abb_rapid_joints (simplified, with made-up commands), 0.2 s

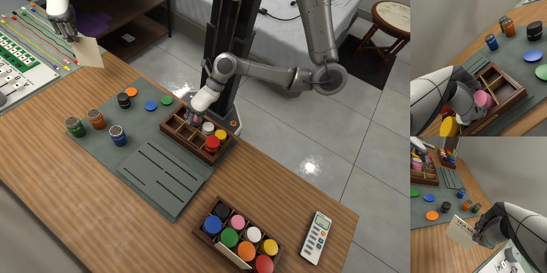R joints 73 87 -111 128 31 -19 54, 523 -307 222, 1 0 -100, 77 64 1, 0, tips 18 46 133, 25 60 134, 7 58 132, -11 43 71. L joints 10 49 -60 129 -4 -74 70, 434 196 77, 0 0 -100, -100 9 0, 35, tips 14 -24 134, 26 -75 135, 6 -75 136, -11 -47 60. Torso joints 860. Base. Camera 858 465 770, -47 -24 -85, -59 80 10
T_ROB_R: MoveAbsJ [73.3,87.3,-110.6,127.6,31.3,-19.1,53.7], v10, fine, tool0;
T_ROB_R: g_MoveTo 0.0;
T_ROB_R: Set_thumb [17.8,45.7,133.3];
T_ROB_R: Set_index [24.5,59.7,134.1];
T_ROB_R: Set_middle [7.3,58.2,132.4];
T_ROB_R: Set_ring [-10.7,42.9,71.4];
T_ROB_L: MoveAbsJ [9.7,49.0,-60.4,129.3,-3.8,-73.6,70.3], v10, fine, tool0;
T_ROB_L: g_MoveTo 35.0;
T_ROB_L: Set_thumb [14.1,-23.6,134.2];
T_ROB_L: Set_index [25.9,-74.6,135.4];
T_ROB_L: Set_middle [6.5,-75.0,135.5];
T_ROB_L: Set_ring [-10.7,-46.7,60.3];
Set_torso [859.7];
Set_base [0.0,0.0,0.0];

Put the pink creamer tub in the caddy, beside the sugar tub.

T_ROB_R: Set_thumb [22.0,65.9,124.5];
T_ROB_R: Set_index [22.9,49.8,130.0];
T_ROB_R: Set_middle [6.1,49.2,127.6];
T_ROB_R: Set_ring [-10.6,42.9,71.5];
T_ROB_L: MoveAbsJ [9.4,48.7,-60.5,128.6,-4.3,-72.9,70.3], v30, fine, tool0;
T_ROB_L: g_MoveTo 20.4;
T_ROB_L: Set_thumb [18.0,-63.0,119.6];
T_ROB_L: Set_index [23.0,-53.1,128.5];
T_ROB_L: Set_middle [5.9,-53.6,127.1];
T_ROB_L: Set_ring [-10.7,-46.1,60.4];
